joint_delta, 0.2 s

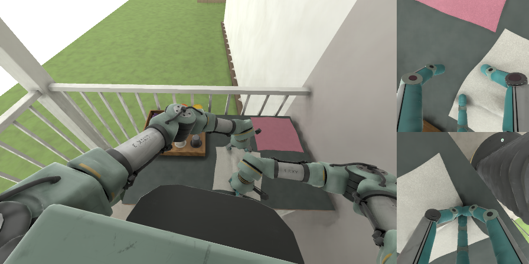R joints 56 32 -98 115 -156 96 120, 338 -115 16, -2 0 -100, -48 88 1, 0, tips 0 -8 144, 5 2 143, -8 4 144. L joints 71 -8 -112 54 -132 61 -58, 578 -109 28, 34 -11 -94, -48 -87 -7, 79, tips 0 47 147, 40 -23 147, -42 -25 147. Torso joints 456. Base. Head 12 52. Camera 97 14 707, 61 12 -79, 20 -98 0

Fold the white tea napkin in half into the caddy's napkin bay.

R500500500499501500499500t500508496i490495494m512494493 L493493501486501495497509t500500500i500500500m489495501 B500500500 E501500
